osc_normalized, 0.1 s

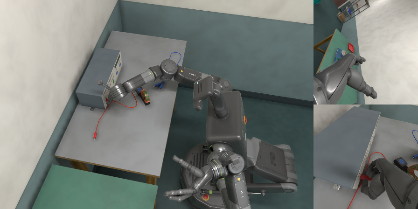R 736 -79 863, 46 17 -87, -9 -97 -23, 7, tips 16 31 106, 18 61 109, 6 45 63, -10 43 56, -22 42 51. L 333 433 1225, 98 -6 16, -9 -98 17, 96, tips 15 12 123, 21 -106 124, 4 -106 125, -13 -107 122, -28 -104 102. Base. Camera 343 736 2056, 8 -57 -82, -99 -15 1

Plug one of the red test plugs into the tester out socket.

[-0.047, -0.004, 0.076, 0.000, 0.000, 0.000, 0.72, 0.000, 0.000, 0.000, 0.000, 0.000, 0.000, 0.000, -0.004, 0.017, 0.000, 0.000, 0.000, 0.003, -0.007, 0.010, 0.000, 0.000, 0.000, 0.000, 0.000, 0.000, -1.00, 0.000, 0.000, 0.000, 0.000, 0.000, 0.000, 0.000, 0.000, 0.000, 0.000, 0.000, 0.000, 0.000, 0.000, 0.000, 0.000, 0.000, 0.000]
